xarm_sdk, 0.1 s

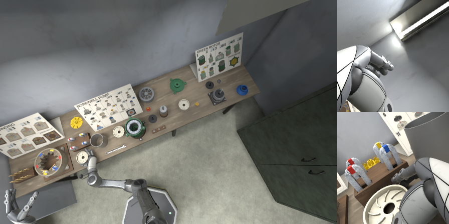R 729 66 26, 69 52 -50, 60 -80 0, 94, tips 9 -5 134, 26 111 135, 7 98 136, -11 43 71. L 587 179 553, 78 -62 7, -62 -78 1, 104, tips 9 10 133, 25 -112 135, 7 -113 135, -11 -113 131. Base. Camera 318 -464 1436, 24 -15 -96, -56 -83 -1
right.set_servo_cartesian([728.7, 66.1, 26.2, -179.6, -60.0, 36.6])
right.set_gripper_position(767)
right.move_thumb(9.4, -5.4, 133.8)
right.move_index(25.7, 111.2, 135.3)
right.move_middle(7.0, 97.5, 135.6)
right.move_ring(-10.7, 43.4, 71.2)
left.set_servo_cartesian([586.8, 179.1, 552.9, 11.3, -85.9, 130.3])
left.set_gripper_position(850)
left.move_thumb(8.8, 9.9, 133.1)
left.move_index(24.9, -112.5, 134.8)
left.move_middle(6.5, -112.5, 135.3)
left.move_ring(-11.4, -113.2, 131.3)
base.move(0.0, 0.0, 0.0)

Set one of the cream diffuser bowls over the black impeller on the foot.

right.set_servo_cartesian([728.8, 66.2, 26.1, -179.6, -60.0, 36.6])
right.set_gripper_position(568)
right.move_thumb(9.5, 13.4, 135.9)
right.move_index(24.7, 102.8, 137.4)
right.move_middle(7.0, 90.1, 134.6)
right.move_ring(-10.6, 43.4, 68.7)
left.set_servo_cartesian([586.7, 179.0, 552.9, 10.2, -85.9, 131.4])
base.move(-0.1, 0.1, 0.0)
